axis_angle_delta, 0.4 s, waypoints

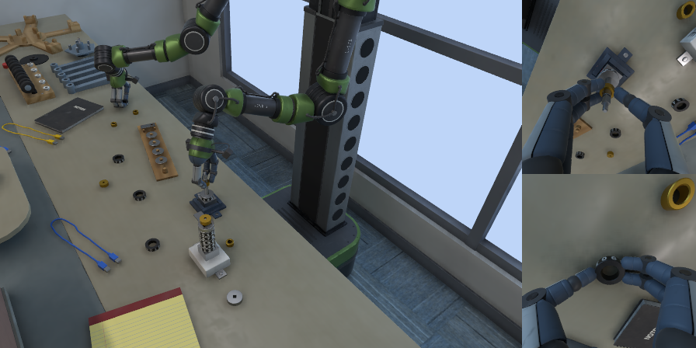R 472 -580 1, 0 0 -100, 67 74 0, 30, tips 0 -24 129, 12 23 131, -12 23 131. L 501 140 99, -4 -3 -100, 83 55 -5, 13, tips 0 15 145, 12 -14 146, -12 -16 147. Base. Camera 908 947 848, -46 -62 -63, -81 59 1

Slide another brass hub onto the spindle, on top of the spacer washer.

right position: 0.0 0.0 0.0; gripper: 1.6; thumb: 0.0 0.5 -0.2; index: 0.0 -0.4 -0.2; middle: 0.0 -0.4 -0.1
left position: 0.0 0.0 -3.4; rotation: -0.03 -0.98 -0.19 0.1; gripper: 0.0; thumb: 0.0 -0.8 -0.3; index: 0.0 0.6 -0.2; middle: 0.0 0.7 -0.2
base: 0.0 0.0 0.0
